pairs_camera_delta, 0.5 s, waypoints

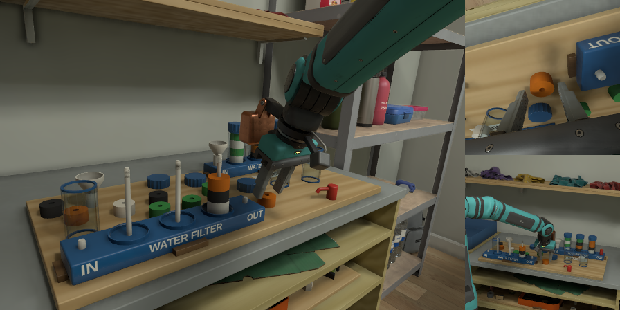R 74 68 615, -28 81 51, -79 11 -61, 47. Camera 267, 5 -97 -25

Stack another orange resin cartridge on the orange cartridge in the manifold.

position x=+0 y=+11 z=+3 rotation rx=+0.1 ry=+0.0 rz=+0.0
